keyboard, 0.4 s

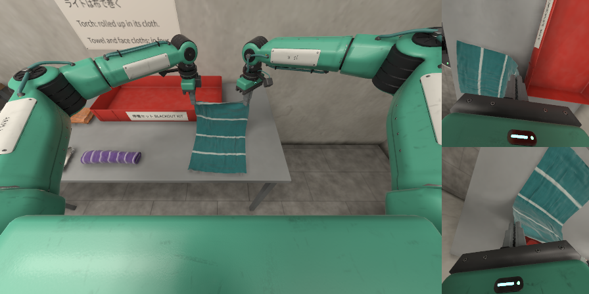R 116 431 544, 0 100 0, -76 0 -65, 3. L -123 426 546, 0 100 1, -1 -1 100, 2. Base. Head 0 55. Camera 627, 0 82 57, 100 0 0

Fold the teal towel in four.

R> a2 f14 s52 i1 q5 L> a2 f17 s49 i2
